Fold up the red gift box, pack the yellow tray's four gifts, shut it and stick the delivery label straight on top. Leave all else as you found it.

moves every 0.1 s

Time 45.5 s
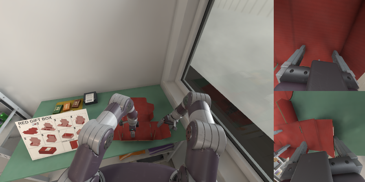C544 R552703361466594500594534501093e563587330 L490711358500600501499501400093e478592330

R487490499
R485487500
R483486499
R483488500
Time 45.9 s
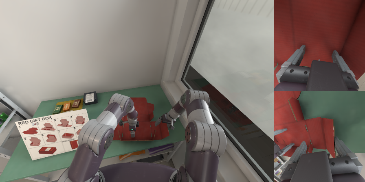C544 R546698361466594500594534501093e558582329 L490711359500600501499501400093e478592330

R484491500
R485495500
R486499500
R489508499
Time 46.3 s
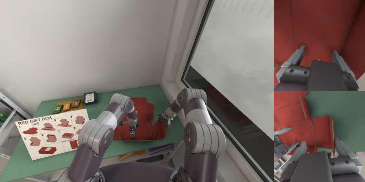C544 R540695361466594500594534501093e554580329 L490711359500600501499501400093e478592330

R493516499
R495520500
R496519500
R497514499
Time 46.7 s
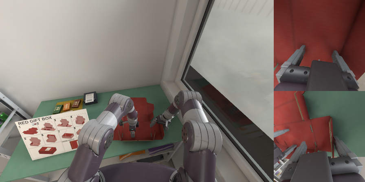C544 R538703361466594500594534501093e553586331 L490711358500600501499501400093e478592330

R497507499
R494495499
R490482499
R485475499
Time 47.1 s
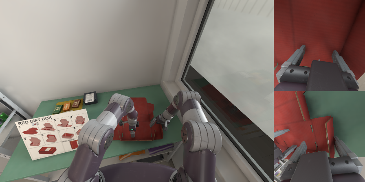C544 R536701361467594500594533501094e552584330 L490711358500600501499501400093e478592330

R481474499
R477477499
R474481499
R474486499
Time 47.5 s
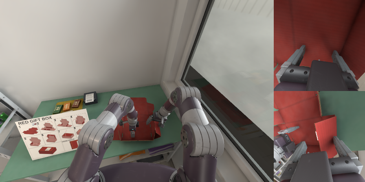C543 R529692361467594500594533501093e546576327 L490711359500600501499501400093e478592330

R476491499500500501484
R478497499
R480502500500500501483
R483505500
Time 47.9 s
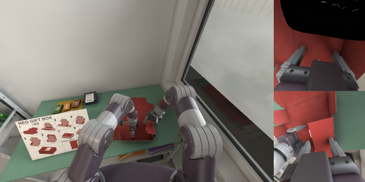C543 R519689361467594500594533501062e540574326 L490711359500600501499501400093e478592330

R487506500500500502490
R492506500
hold
hold
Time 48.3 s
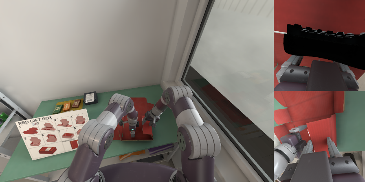C543 R516689361466594500594534501051e539575327 L490711359500600501499501400093e478592331

hold
R510482500500499496500
R519462500500499492500 L499506498
R520456501500500489500 L499503499500499500500
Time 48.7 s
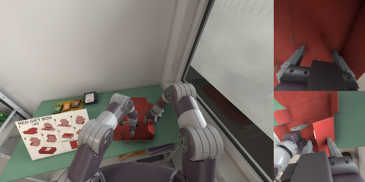C544 R519684361470595500595530501052e539568323 L490711358500600501499501400093e478592330

R515465500500500488500 L498496500500497500500
R502485500500500492500 L491478500500492500500
R490505499500500497496 L482461501500486500496
R487517498 L476460501500474500500
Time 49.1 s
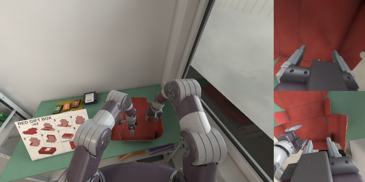C544 R521675360482598500598518501048e537562319 L486703358500600501511501401090e475584328

R489521498500500501496 L473468501499463500496
R490522499500500502500 L473473501499458500500
R491523500500500502496 L471475502499457500496
R492524499500500502500 L465481502499456501500
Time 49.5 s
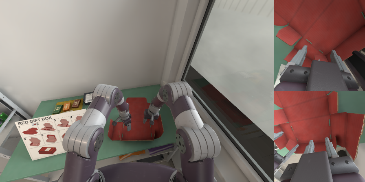C544 R517685360480598499598520501040e534569324 L475690359501600501564500423082e466573326

R493524499501500501496 L459489501499456501496
R495524499 L454496500500457501500
R496524499501500500496e496519512 L452501500500458501496e483499500
R496523499 L458508500500464500500
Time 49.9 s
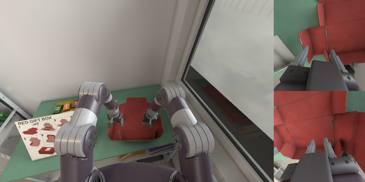C544 R515696360479598500598521501032e532578328 L456688360500600500597500476074e454571326

R496521499500500501496 L467515500500473500496
R497519499 L480523499500485501500
R497516500501500500496 L493527499500495501496
R498513500 L500521498
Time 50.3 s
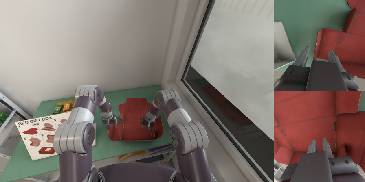C544 R513704360479598499598521501024e531585330 L447696360500600500600500501066e448579329

R499510499500500500496 L503510499501500500496
R498507498 L503502499501500500500
R498505499 L503500499500500500496
R499503499
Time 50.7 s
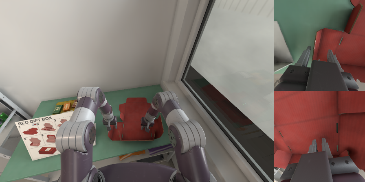C544 R512708360479598499598521501020e530589331 L448701360500600500600500501058e448581330

R500502499 L502499499500500500496
R505502499 L506499499
R510502499 L512499499500500500496
R512501499 L515499499
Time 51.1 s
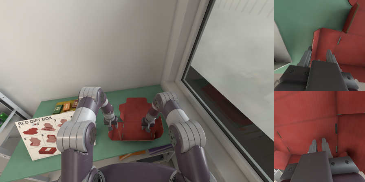C544 R514710360479598499598521501020e531590332 L451701360500600500600500501050e450581330

R512501500 L515500499500500500496
R507504500 L510500499
R502507499 L504500499500500500496
R500506499
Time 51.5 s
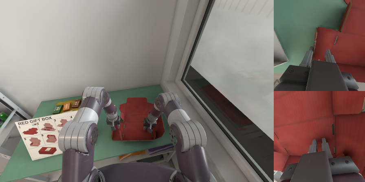C544 R517711360479598499598521501020e533591332 L454700360500600500600500502042e453581330

R500504499 L500500499500500500496
hold
L500499500500500500496
L500499500
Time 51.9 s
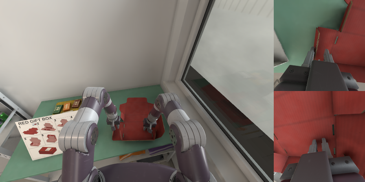C544 R517712361479598500598521501019e533592333 L455701360500600500600500501034e453581330

L500499500500500499496
hold
L501499499500500500496
hold
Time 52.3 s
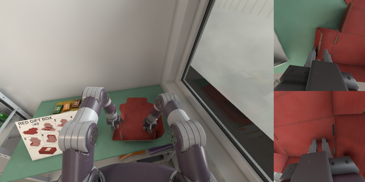C544 R517712361479598500598521501020e533592333 L454701360500600500600500502027e453581330

L501500499500500500496
hold
L500499499500500500496
hold
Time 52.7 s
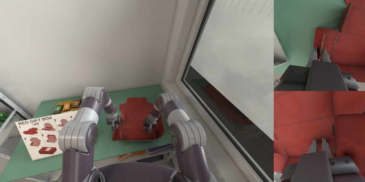C544 R517712361479598500598521501019e533592333 L455701360500600500600500502019e453581330

L500499499500500500496
hold
L501500500500500500496
hold
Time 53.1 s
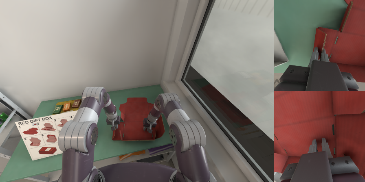C544 R517712361479598500598521501020e533592333 L454701360500600500600500502012e453581330

L501499500501501500497
R500503499 L499499499
R500505499 L491499499500500497497
R500506499 L484499498500499493513
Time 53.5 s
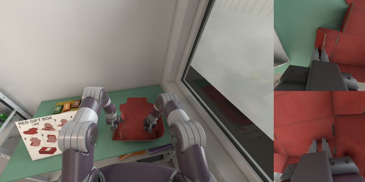C544 R517712361479598500598521501019e533592333 L453701361501600500600499501009e451581331

R500506499 L486500498500499490500
L492501500500500490500
L497500501500500494500
hold
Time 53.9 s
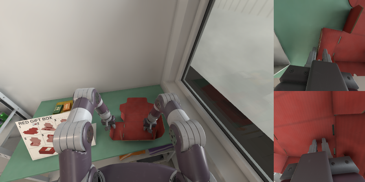C544 R517712361480598500598520501019e534592333 L449701361514599500599486502024e444582330

hold
L501499499500500500495
hold
L500500500500500500495
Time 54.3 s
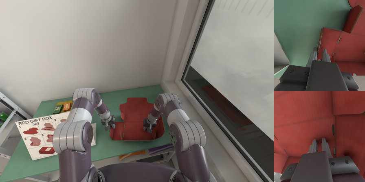C544 R517712361480598500598520501019e533592333 L449701361514599500599486502019e443582330

hold
hold
hold
L501499499500500500495
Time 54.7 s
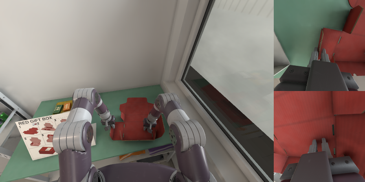C544 R517712361480598500598520501019e533592333 L448701361514599500599486502014e443582330

hold
L501499500500500500497
hold
hold
hold
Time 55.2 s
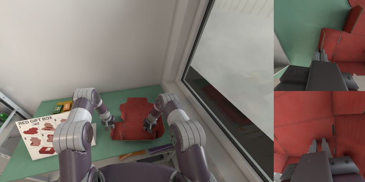C544 R517712361480598500598520501019e533592333 L449701361514599500599486502006e443582330

L502495500500501504500
L503489501500501508500
L507483501500500509500
L509478501500500509500
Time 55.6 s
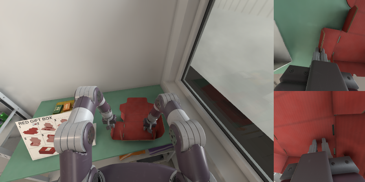C544 R517712361480598500598520501019e533592333 L450697361505600500600495502006e448578330

L512476501500500510500
L516476501500500510500
R500506498500500501500 L520477501500501509500
L522480500500501509500
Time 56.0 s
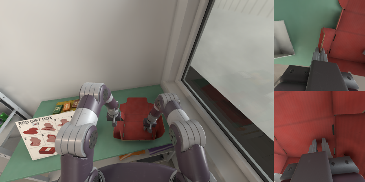C544 R517712361480598500598520501019e533592333 L456687361491600500600509502006e457571326

L524483500500500510500
L526486500500500509500
L528490500500501509500
L528494500500501509500
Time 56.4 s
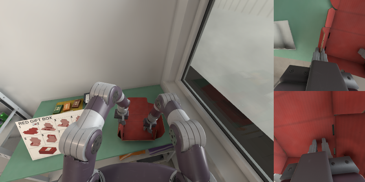C544 R517712361479598500598521501019e533592333 L465682361479598500598521502006e469570323

L526497500500500508500
L523499500500500506500
L517501500500501505497
L512501500501501504500
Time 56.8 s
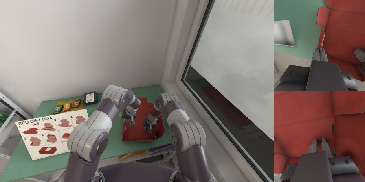C544 R517712361479598500598521501019e533592333 L476681361466594499594534502006e478574323

L507500500501501502505
hold
Le502497504
L501499500
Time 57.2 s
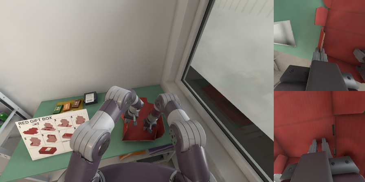C544 R517712361479598500598521501019e533592333 L478681361464593500593536502006e480574323

hold
hold
L486497500500500492490
L471498499500500484510
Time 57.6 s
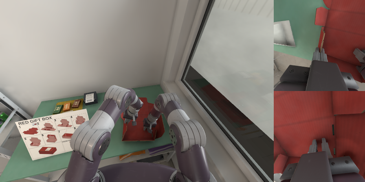C544 R517712361479598500598521501019e533592333 L475681361467594500594533502003e477573323

L462503499500500479511
R499505498 L461505498500500479519
R496500500500500498500 L474487500501499483500
R495492502501500496504 L491470500501502489510
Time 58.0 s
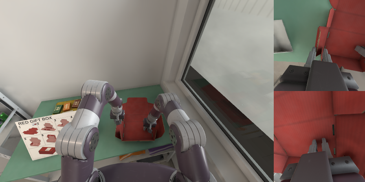C544 R517712361481598500598519501020e533592332 L461680361495600500600505502026e459565323

R502476510505500491500 L517475498500515493500
R512461518509500486519 L539490495500528495534
R517458525510501488500 L545504496500535498500
R519464529507501494504 L540515497500538500515
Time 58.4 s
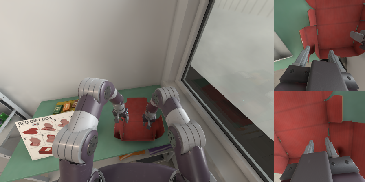C544 R520699368496599510600504502040e529580331 L473675360503600501595497468066e463562320

R520469531505500498500 L535522498500540501500
R519471532505500499505 L533524498501541501511
R518476530504500499500 L531526498501540501500
R516483527503500500500 L528531497501540501506
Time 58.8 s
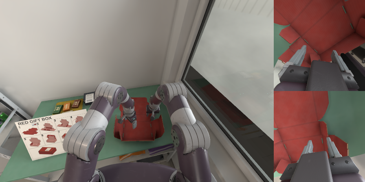C544 R528687381497599517600502502049e535574330 L487685359501600500561499421087e473571323

R513494525503500500500 L523539498501540500500
R511506523 L518546499501539500500
R507514519 L512545499501532500500
R504516512500500499500 L508539498501521500500
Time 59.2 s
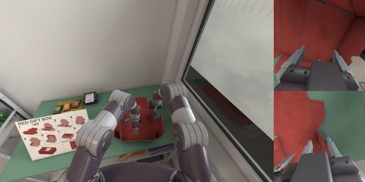C544 R532688391497598519600502502049e538580333 L495703359500600500511500401093e480586327

R502513505 L504529497500511499500
R500508500 L501519497
R499503498 L500510498501501500500
hold
